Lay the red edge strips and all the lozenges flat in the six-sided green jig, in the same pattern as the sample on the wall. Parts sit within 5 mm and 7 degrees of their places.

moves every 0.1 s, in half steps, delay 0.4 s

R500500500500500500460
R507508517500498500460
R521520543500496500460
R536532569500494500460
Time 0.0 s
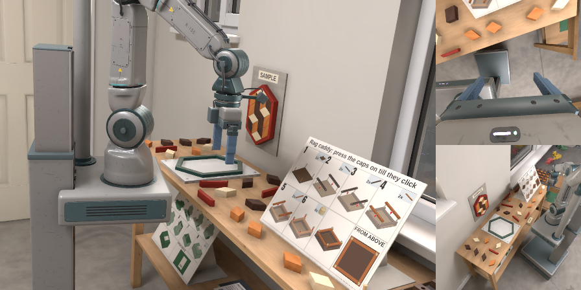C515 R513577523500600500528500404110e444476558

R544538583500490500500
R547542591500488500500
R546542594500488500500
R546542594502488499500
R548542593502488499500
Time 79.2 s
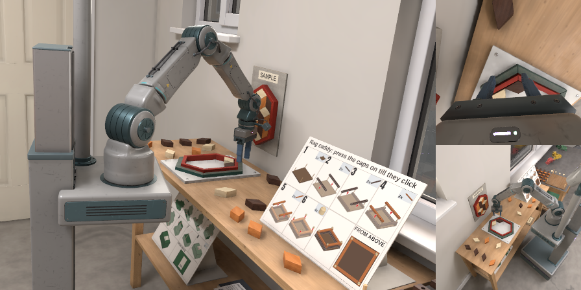C515 R538624670500600500453500412057e489511622

R563500407500494500500
R563500410499494498500
R563500410499492498500
R563500410500492500500
R563500407500492500500
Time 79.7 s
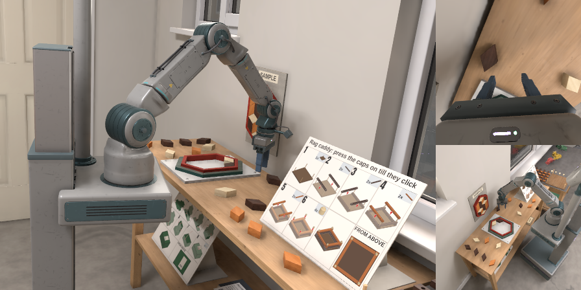C515 R554624646500600500460500409057e499508610

R563502407500494500500
R559506414500494500500
R553516425500494500500
R533530450
R515538477499498498500
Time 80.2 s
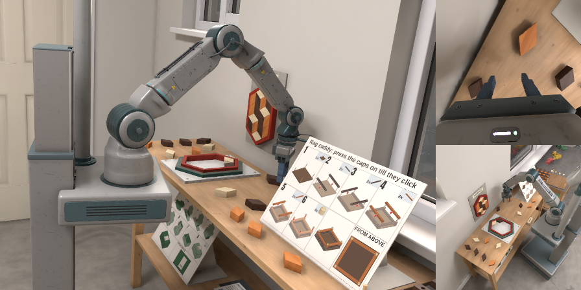C515 R571624623500600500466500406057e509509597

R502528496499498498500
hold
hold
hold
hold
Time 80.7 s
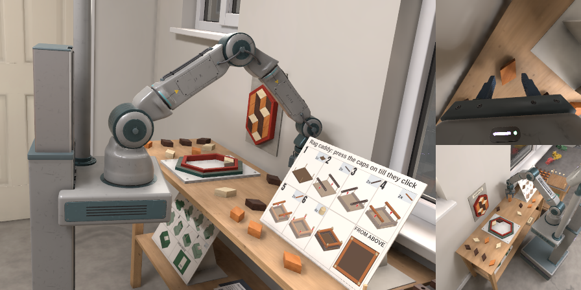C515 R581630607500600500470500405057e517514589

R500504500
R500508500500498500500
R500512500
R500510500
R500510500
R500510500
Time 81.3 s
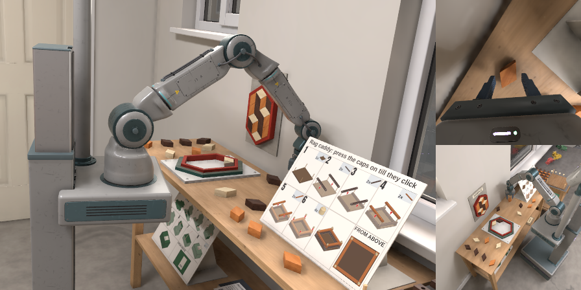C515 R582631607500600500470500405057e518515590

hold
hold
R500500500500500500472
hold
hold
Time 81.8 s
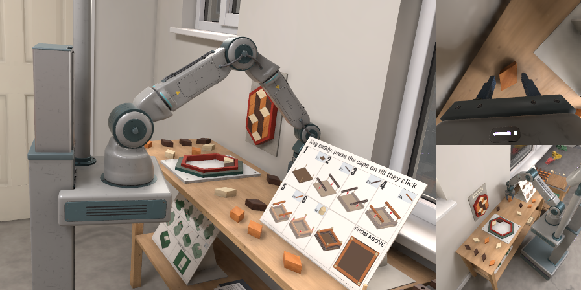C515 R581634607500600500471500404057e519516590

hold
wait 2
R500470500
R497440502500498500500
R482424520500488500500
R463436543500480500500
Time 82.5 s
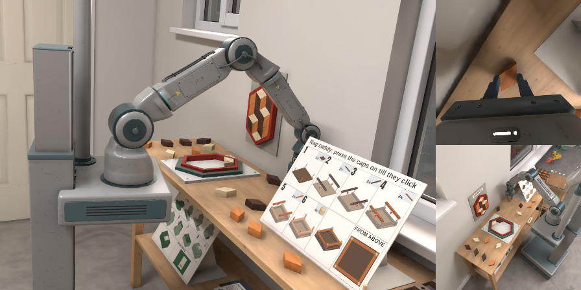C515 R582634607500600500471500404038e519516590

R445462567500476500500
R434484576500476500500
R429498581499476503500
R429500584501476502500
R429500584500476500500
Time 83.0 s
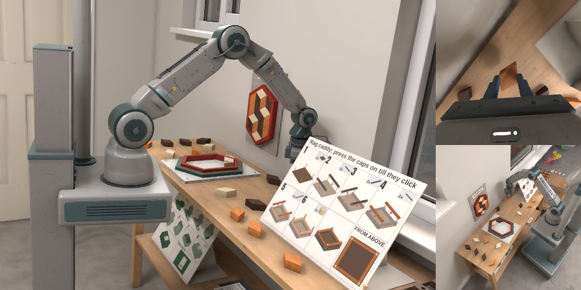C515 R577621613501600500480500402038e512508590

R430498583500476500500
R428498582500474500500
R429500581500474500500
R429500581500476500500
R430500583500476500500
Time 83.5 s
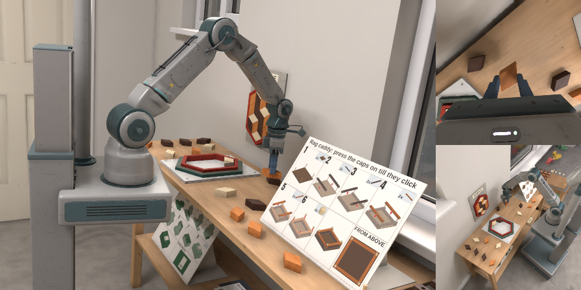C515 R560620632500600500500500400038e503504598

R429500581500476500500
R428500582501476502500
R428500582501476502500
R432500582500476500500
R435502578500476500500
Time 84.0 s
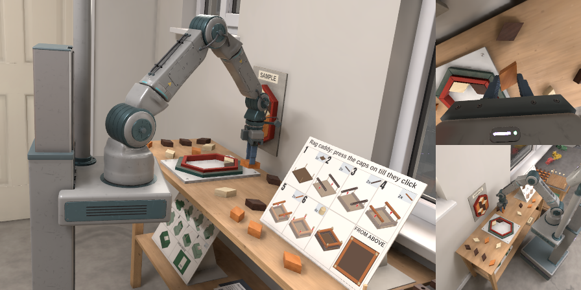C515 R542620653500600500522500402038e495503607

R439506571502480499500
R455516550500486500500
R473524530500490500500
R489518513
R498508504
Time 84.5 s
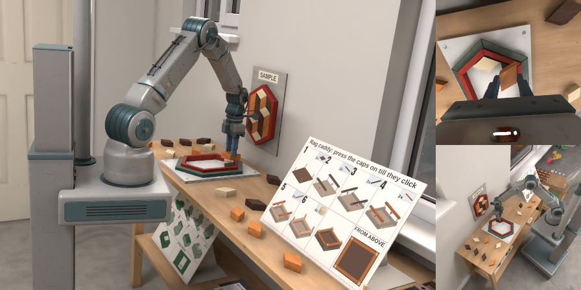C515 R524620674500600500542500409038e488505616

hold
hold
hold
R501502497
R501508497
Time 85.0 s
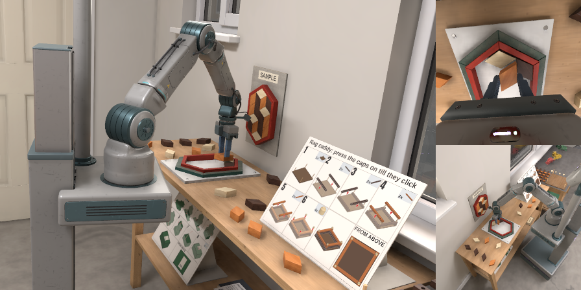C515 R517624681500600500549500413038e486509622

R501510497
R500508500
R500506500
R500508500
R502508499
R503510498
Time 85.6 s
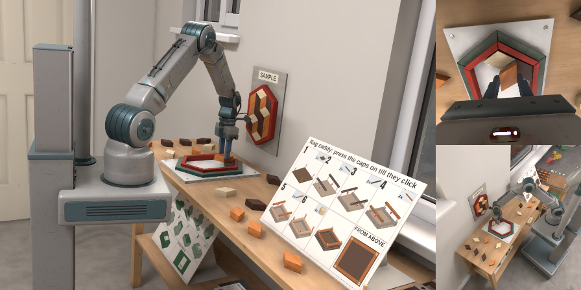C515 R518625681500600500549500413038e487509622

R506510499
R504510500
R505508501
R504508500500500500508
R504508500
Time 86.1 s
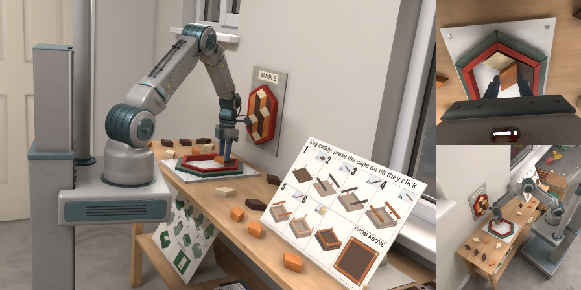C515 R518627681500600500549500413038e487510623

R502506499500500500510
R500504500500500500507
hold
hold
hold
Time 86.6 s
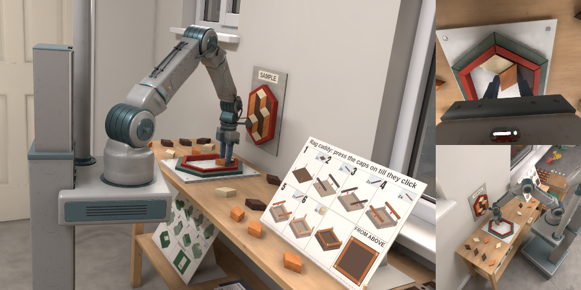C515 R519630681500600500549500413038e489512623

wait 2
R500488500
R499476494500500500511
R501470462502498499500
R500472426502496499500
R503482398500494500500
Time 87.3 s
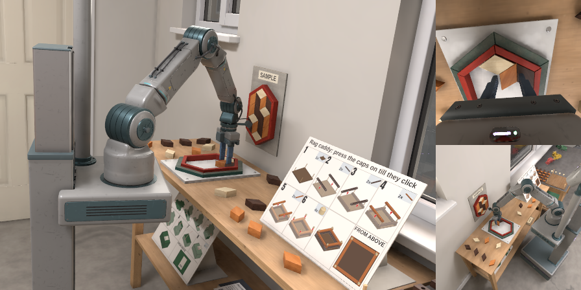C515 R519630681500600499549500413045e489512624

R501492388500494500500
R502500385498492501500
R501498383500492500500
R502500385500492500500
R502500385500492500500
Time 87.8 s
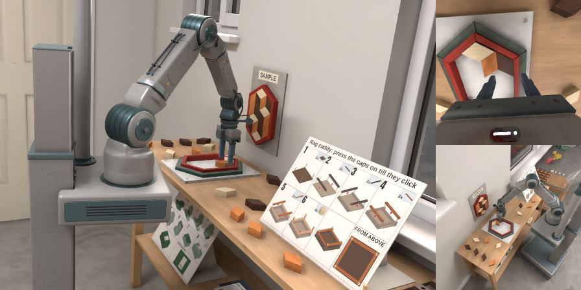C515 R519624668500600500551500414056e487503615

R501500383498492501500
R500500386498494501500
R501506391497494499500
R500514402499494498500
R502528436500494500500
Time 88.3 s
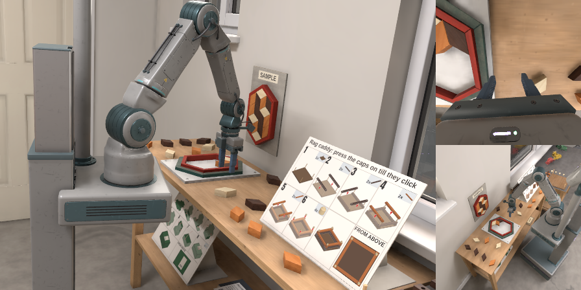C515 R520624635500600501558501418056e488494598

R501538469
R500530493
hold
hold
hold
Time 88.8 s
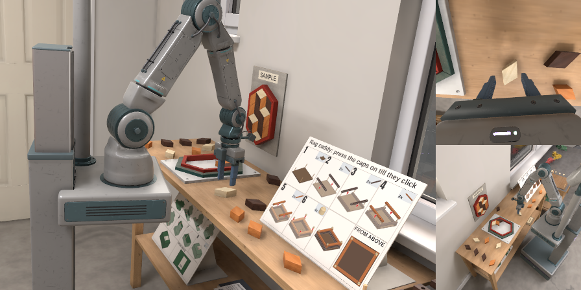C515 R520628612500600501562501422056e490490586

R500502500
R500504500
R500508500
R502510499
R501510497
R500510500
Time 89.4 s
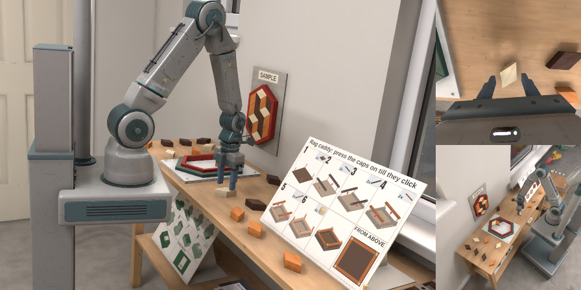C515 R520631612500600500562500422056e493492588

R500510500
R500506500
hold
hold
R500500500500500500473
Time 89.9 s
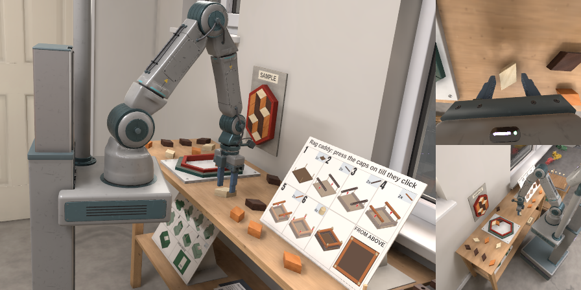C515 R520633612500600500562500422056e494494589

hold
hold
hold
hold
hold
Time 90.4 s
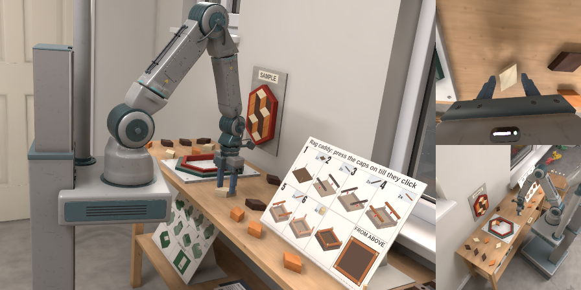C515 R520634612500600500562500422048e495494590

R500470500500502500500
R499440503500506500500
R497430515500518500500
R495442535500530500500
R493464555498538501500
R491484568500540500500
R492498572500540500500
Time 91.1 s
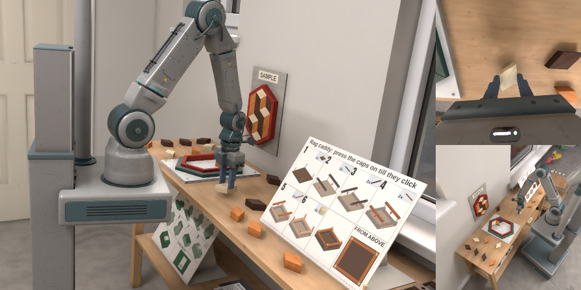C515 R520628612500600500561500421038e491491587

R493500574500538500500
R493500574500538500500
R492500572500540500500
R490500573501540502500
R490500573503540501500
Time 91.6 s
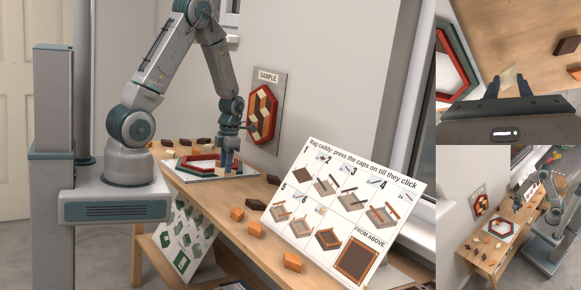C515 R518620626500600500533500406038e483488592

R492500572502538499500
R492500572500538500500
R493500574500540500500
R492500572500540500500
R492502572500538500500
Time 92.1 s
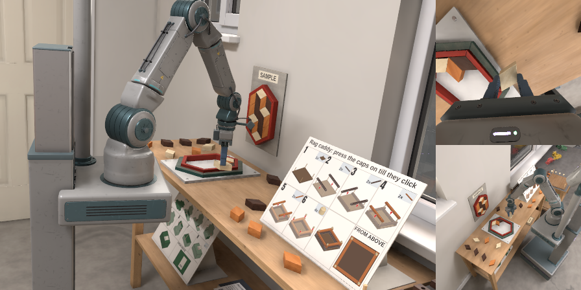C515 R516620645500600500498500400038e480493604

R491506571500536500500
R493516555500530500500
R496524537502522499500
R498520517
hold
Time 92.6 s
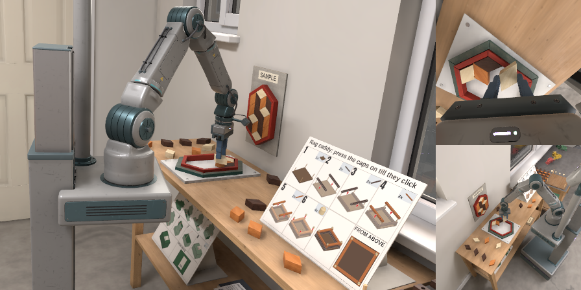C515 R514620664500600500464500407038e476498616

hold
R500498500500500500500
hold
R502502499
R502506499
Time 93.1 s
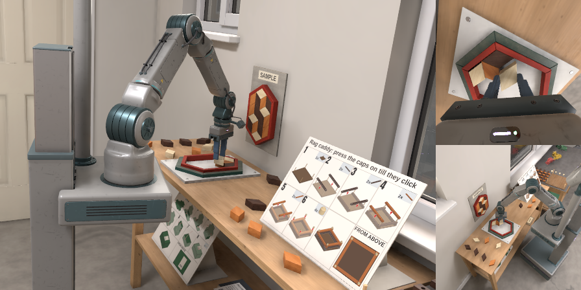C515 R513624672500600500449500414038e475504623

R500510500
R500510500
R503510501
R504510500
R504510500
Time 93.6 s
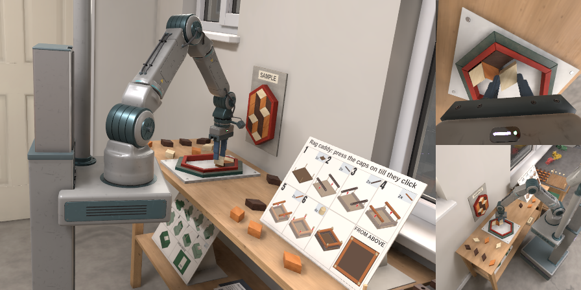C515 R513625672500600500449500414038e475504623

R504510500
R504510500
R505510501500502500508
R503508501
R502506499500500500510
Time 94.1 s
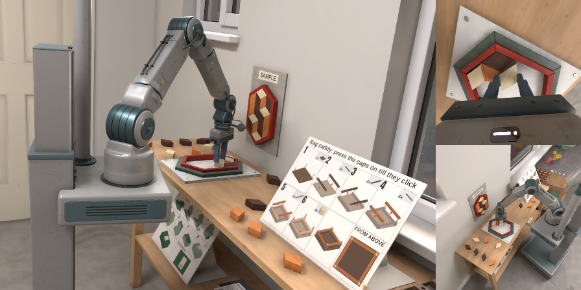C515 R513628672500600500449500414038e476505624

R502502499500500500507
hold
R500500500
hold
hold
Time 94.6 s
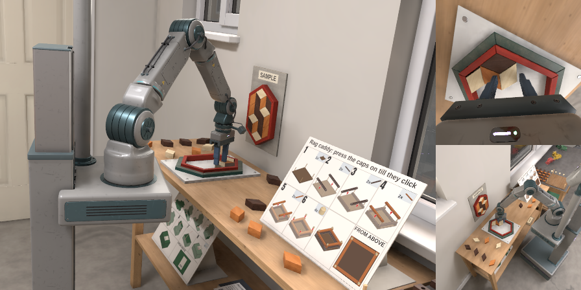C515 R514630673500600500448500414048e477507625

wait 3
R500488500
R500476493500500500512
R504470460500504500500
R508474423500510500500
R512484398500516500500
R511494389500520500500
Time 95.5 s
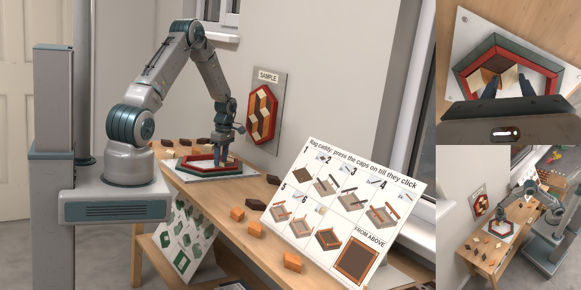C515 R514629673500600500448500414045e477507625

R511498384498520501500
R513498383498520501500
R513500383500520500500
R511500384500520500500
R511500384498520501500
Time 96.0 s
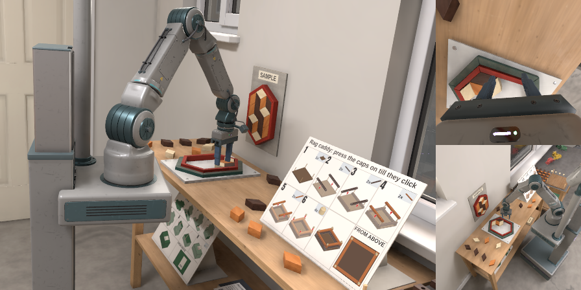C515 R516624654501600500440501420057e477498614

R514500385498522501500
R515500384500520500500
R515500384500520500500
R518498385500520500500
R522500387497520499500
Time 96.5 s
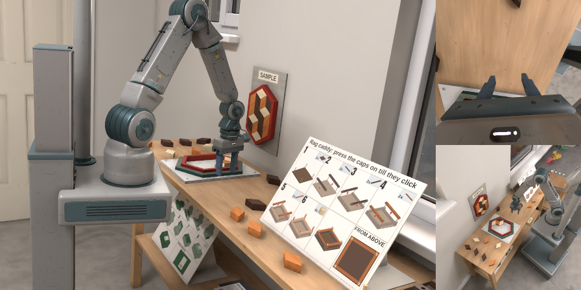C515 R519624624500600500426500432057e480491600

R528500386497520499500
R529500388498520501500
R533500387500522500500
R537500390500522500500
R543500391500520500500
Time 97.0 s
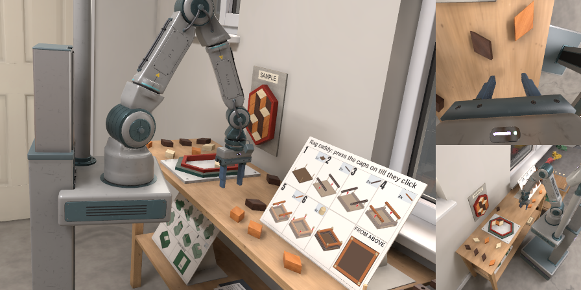C515 R524624594500600500415500447057e484487586

R545500392500520500500
R546500394500520500500
R549500394499520498500
R549500394497520499500
R549500394498520501500
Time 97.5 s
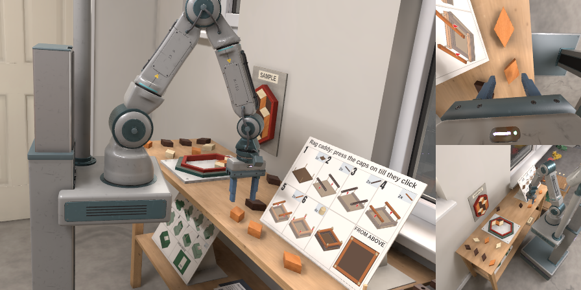C515 R533624566500600500407500463057e492488573

R549500394500520500500
R550500396499520498500
R550500396499520498500
R550502396500520500500
R547506398500520500500
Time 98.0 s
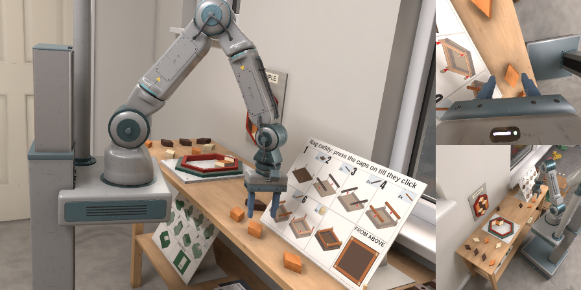C515 R546624539500600500402499481057e502494562

R542514410499518498500
R527528443499512498500
R513538474500508500500
R503530494
hold
